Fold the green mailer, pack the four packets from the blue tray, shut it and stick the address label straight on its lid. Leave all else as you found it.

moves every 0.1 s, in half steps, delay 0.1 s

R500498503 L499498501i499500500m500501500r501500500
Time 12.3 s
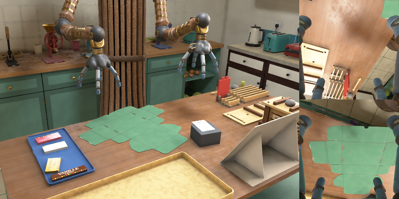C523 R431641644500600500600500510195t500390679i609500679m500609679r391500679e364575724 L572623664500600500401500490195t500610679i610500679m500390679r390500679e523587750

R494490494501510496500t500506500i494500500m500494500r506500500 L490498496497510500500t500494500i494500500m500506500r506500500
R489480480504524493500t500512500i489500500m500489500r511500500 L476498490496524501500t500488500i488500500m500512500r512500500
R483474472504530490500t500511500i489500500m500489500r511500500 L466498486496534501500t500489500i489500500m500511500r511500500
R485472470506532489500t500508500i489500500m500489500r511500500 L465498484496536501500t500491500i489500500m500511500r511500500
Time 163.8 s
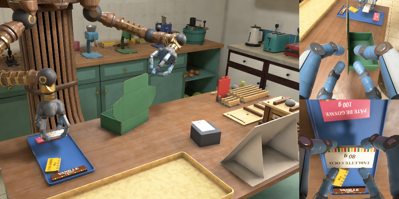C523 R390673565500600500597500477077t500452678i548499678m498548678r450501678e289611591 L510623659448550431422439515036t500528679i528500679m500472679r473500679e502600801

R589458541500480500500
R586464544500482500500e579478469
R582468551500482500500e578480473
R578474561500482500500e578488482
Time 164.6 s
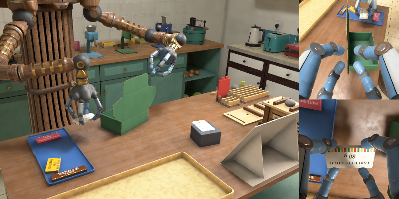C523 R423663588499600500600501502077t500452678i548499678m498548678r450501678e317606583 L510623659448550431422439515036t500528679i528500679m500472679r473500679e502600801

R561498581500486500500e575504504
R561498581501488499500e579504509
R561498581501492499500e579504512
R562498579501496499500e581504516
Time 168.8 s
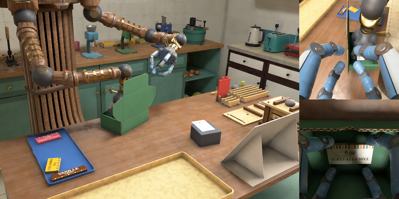C523 R468686634500600500599500514097t500443679i560501679m501560679r439499680e369614600 L510623659448550431422439515036t500528679i528500679m500472679r473500679e502601801

R463406483i497499499e480466472
R439424470e458476466
R422446456501502501500m500499500r501500500e436488464
R418466440e425488464
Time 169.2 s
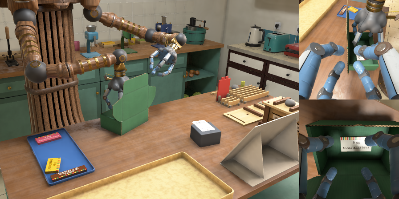C523 R460666631501600499599499514094t500443679i557500679m500557678r443500679e363607593 L510623659448550431422439515036t500528679i528500679m500472679r473500679e502600801

R418480432501504501500e418464457
R420488425500506503500e417462462
R422494422500506503500e417478473
R428498419501506501500e418492483
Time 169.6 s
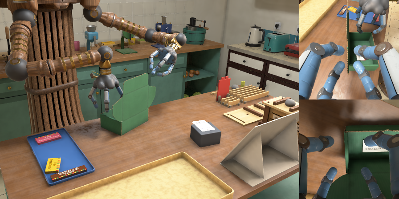C523 R443661616501600499599499511093t500443679i557500678m500557679r443500679e344602584 L510623659448550431422439515036t500528679i528500679m500472679r473500679e502600801

R432498415501508501500e424494488
R435498412501512501500e431494493
R437498414499512501500e434494496
R435498415499512501500e436494498
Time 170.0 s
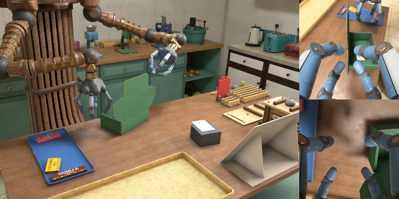C523 R428660598501600500600499504093t500443679i557500678m500557679r443500679e325600581 L510623659448550431422439515036t500528679i528500679m500472679r473500679e502601801

R427500426499514501500e432498503
R414504445500514500500e421502508
R403508467500512500500e411508515
R395510488499510501500e407512522
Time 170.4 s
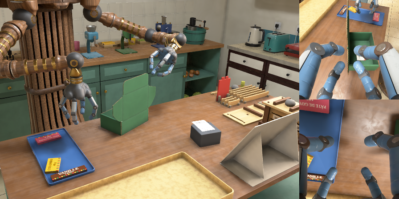C523 R413661581500600500600500494093t500443679i557500678m500557679r443500679e308600582 L510623659448550431422439515036t500528679i528500679m500472679r473500679e502600801

R394512504499510501500e408514529
R394512515501510501500e408512535
R404512522501508501500
R421510522
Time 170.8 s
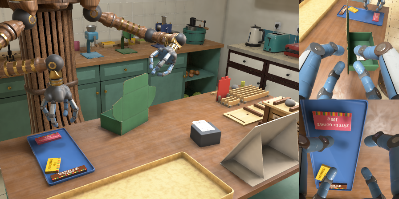C523 R389664581501600500599499487093t500443679i557500678m500557679r443500679e285603589 L510623659448550431422439515036t500528679i528500679m500472679r473500679e502601801

R441508520500504503500
R458506517
R476502513501502501500
hold
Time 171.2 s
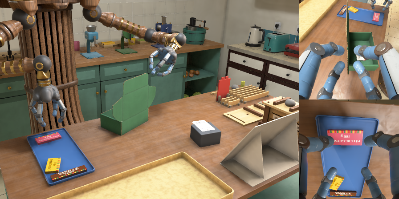C523 R376666585500600499599500483093t500443679i557500678m500557679r443500679e272605596 L510623659448550431422439515036t500528679i528500679m500472679r473500679e502601801

R497500503
hold
hold
hold
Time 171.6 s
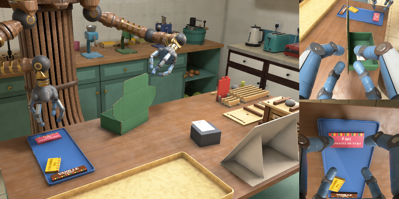C523 R374666585500600500599500483093t500443679i557500678m500557679r443500679e271605596 L510623659448550431422439515036t500528679i528500679m500472679r473500679e502601801

hold
hold
R500498503
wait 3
R493532499t500498500i502500500m500502500r498500500
R487566496
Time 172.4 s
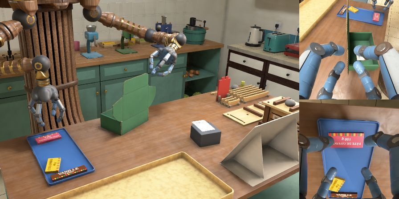C523 R375666586500600500599500483093t500443679i557500678m500557679r443500679e271605596 L510623659448550431422439515036t500528679i528500679m500472679r473500679e502600801

R487580496e494528520
R492578497e499526516
R497566500
R499552501
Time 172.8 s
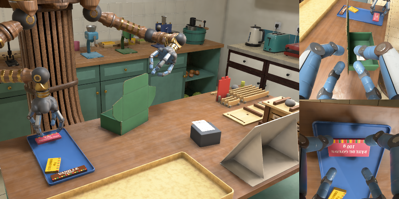C523 R372684584500600501599500483097t500442679i559500678m500558679r442500679e270613601 L510623659448550431422439515036t500528679i528500679m500472679r473500679e502601801

R499538504
R499526501
R499512501
R499502501
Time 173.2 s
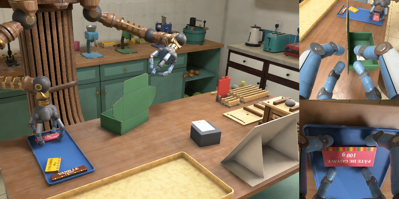C523 R373692585500600500599500483097t500442679i559500678m500558679r442500679e270615603 L510623659448550431422439515036t500528679i528500679m500472679r473500679e502601801

hold
hold
Rt500505500i496500500m500495500r505500500
hold
Rt500505500i496500500
